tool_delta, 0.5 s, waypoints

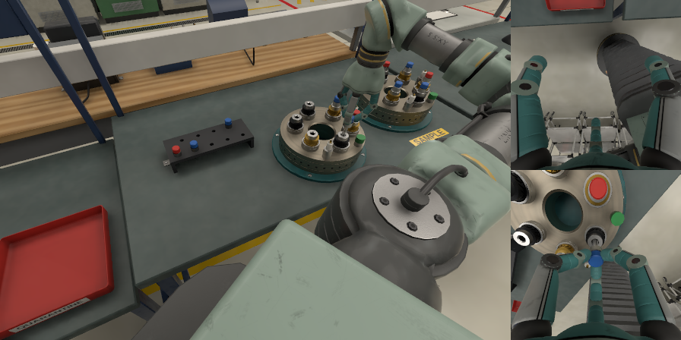R 256 400 540, 0 100 0, 47 0 -88, 16, tips 0 -16 145, 13 8 146, -14 8 146. L -343 219 18, 0 100 0, 60 0 80, 142, tips 0 82 147, 71 -41 147, -71 -41 147. Base. Head -53 49. Camera 583, 0 75 66, 100 0 0

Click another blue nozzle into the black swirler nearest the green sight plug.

R499502533500500500512t500530479i464478466m536479468 L499499500500500500500 B500500500
